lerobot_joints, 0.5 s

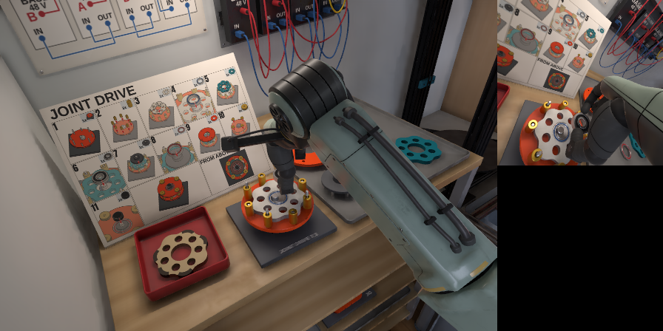R joints -11 -1 123 -22 -89 30, 544 29 113, 4 -2 -100, 90 -43 4, 20, tips 23 29 129, 23 82 130, 8 54 76, -13 52 68. Torso joints 681. Base. Camera 155 265 504, 72 -31 -62, -48 -87 -11
{"j1.pos": -11.5, "j2.pos": -0.6, "j3.pos": 122.6, "j4.pos": -22.5, "j5.pos": -88.9, "j6.pos": 30.3, "grip.pos": 17, "thumb_x.pos": 22.9, "thumb_y.pos": 29.0, "thumb_z.pos": 128.9, "index_x.pos": 22.9, "index_y.pos": 82.2, "index_z.pos": 130.5, "middle_x.pos": 8.2, "middle_y.pos": 54.2, "middle_z.pos": 75.9, "ring_x.pos": -13.4, "ring_y.pos": 52.1, "ring_z.pos": 67.6, "t1.pos": 681.0, "forward.pos": 0.0, "left.pos": 0.0, "turn_left.pos": 0.0}

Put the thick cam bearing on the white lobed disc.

{"j1.pos": -15.1, "j2.pos": -0.2, "j3.pos": 122.2, "j4.pos": -23.9, "j5.pos": -90.1, "j6.pos": 33.2, "grip.pos": 4, "thumb_x.pos": 23.1, "thumb_y.pos": 33.3, "thumb_z.pos": 127.4, "index_x.pos": 23.8, "index_y.pos": 76.0, "index_z.pos": 128.3, "middle_x.pos": 8.2, "middle_y.pos": 53.4, "middle_z.pos": 76.5, "ring_x.pos": -13.3, "ring_y.pos": 51.4, "ring_z.pos": 67.9, "t1.pos": 681.0, "forward.pos": 0.1, "left.pos": 0.0, "turn_left.pos": 0.0}
